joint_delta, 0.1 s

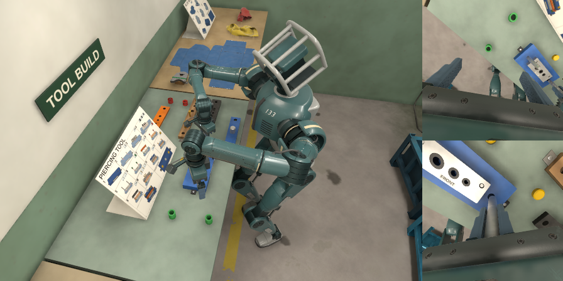R joints 92 35 -88 119 -86 92 64, 364 -93 109, 0 1 -100, 35 -94 -1, 19. L joints 135 40 -121 80 -58 97 -147, 493 268 296, 0 0 -100, 0 -100 0, 110. Torso joints 376. Base. Camera 599 821 1122, -19 -65 -74, -96 29 -2

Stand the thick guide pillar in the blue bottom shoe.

R497497497500495497505481 L500500500500500500500500 B500500500
